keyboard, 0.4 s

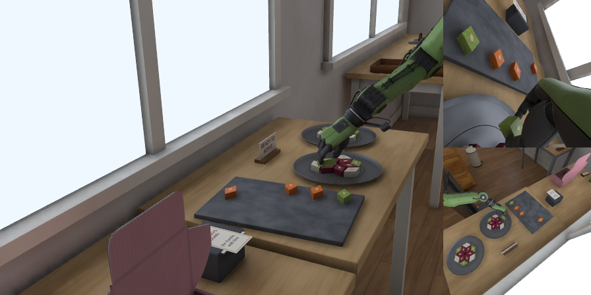R 298 558 1384, -21 91 36, -87 0 -49, 16, tips 15 26 124, 15 70 125, 7 44 66, -10 42 59. Base. Camera 622, -2 34 94, 100 5 0

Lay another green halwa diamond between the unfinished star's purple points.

> f32 k1 l1 x15
